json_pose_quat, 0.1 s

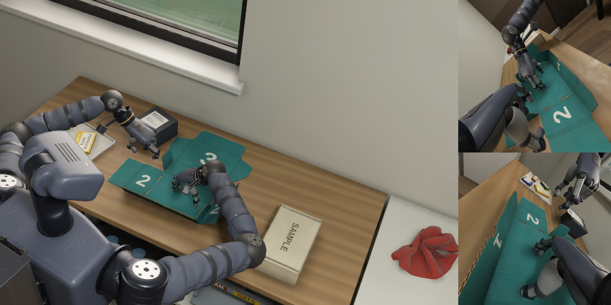R 566 -4 797, 1 0 -100, 21 98 0, 74, tips 15 1 125, 24 92 125, 6 88 125, -10 40 65, -22 40 58. L 567 172 886, 7 -3 -100, -17 99 -4, 38, tips 15 -11 113, 15 -84 115, 6 -44 74, -10 -40 66, -21 -39 60. Base. Camera -410 -649 2160, 64 33 -70, 52 -85 8
{"right": {"position": [0.566, -0.004, 0.797], "rotation": [0.006, 0.105, 0.994, 0.001], "gripper": 0.074, "thumb": [0.015, 0.001, 0.125], "index": [0.024, 0.092, 0.125], "middle": [0.006, 0.088, 0.125], "ring": [-0.010, 0.040, 0.065], "little": [-0.022, 0.040, 0.058]}, "left": {"position": [0.567, 0.172, 0.886], "rotation": [0.035, -0.083, 0.996, -0.016], "gripper": 0.038, "thumb": [0.015, -0.011, 0.113], "index": [0.015, -0.084, 0.115], "middle": [0.006, -0.044, 0.074], "ring": [-0.010, -0.040, 0.066], "little": [-0.021, -0.039, 0.060]}, "base": [0.000, 0.000, 0.000]}

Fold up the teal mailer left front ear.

{"right": {"position": [0.565, -0.008, 0.776], "rotation": [0.001, 0.103, 0.995, -0.008], "gripper": 0.073, "thumb": [0.015, 0.003, 0.125], "index": [0.024, 0.091, 0.125], "middle": [0.006, 0.091, 0.125], "little": [-0.021, 0.040, 0.058]}, "left": {"position": [0.519, 0.185, 0.887], "rotation": [0.054, -0.087, 0.994, 0.021], "gripper": 0.042, "thumb": [0.015, -0.007, 0.119], "index": [0.015, -0.087, 0.121], "ring": [-0.010, -0.040, 0.065]}}
